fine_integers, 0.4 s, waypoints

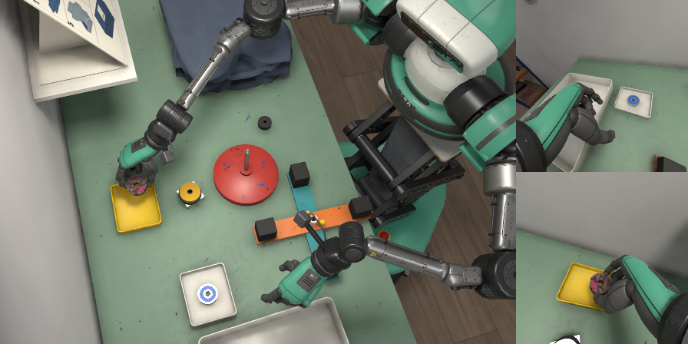R 767 -198 78, 13 29 -95, 89 -46 -2, 20, tips 15 28 123, 14 80 124, 6 45 62, -10 43 56, -22 42 51. L 636 191 153, 18 -38 -91, -90 -43 0, 40, tips 15 -9 125, 15 -85 126, 6 -43 74, -10 -40 66, -22 -39 60. Camera 879 400 1369, -26 -33 -91, -84 54 5
76661,-19802,7788,-25069,-15247,-3918,1955,1459,2805,12281,1373,7979,12378,632,4540,6246,-992,4276,5554,-2196,4209,5060,63594,19068,15285,24182,-15265,5395,3984,1507,-922,12456,1526,-8464,12571,618,-4349,7425,-986,-4035,6597,-2165,-3878,5978

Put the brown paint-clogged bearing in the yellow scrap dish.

78434,-20407,6979,-25555,-14750,-3999,490,2023,6979,10093,2567,1854,9280,634,4459,6301,-1003,4297,5525,-2160,4210,5061,63543,19049,15335,24182,-15300,5408,4000,1502,-933,12457,1522,-8459,12572,619,-4359,7445,-992,-4058,6545,-2148,-3878,5985
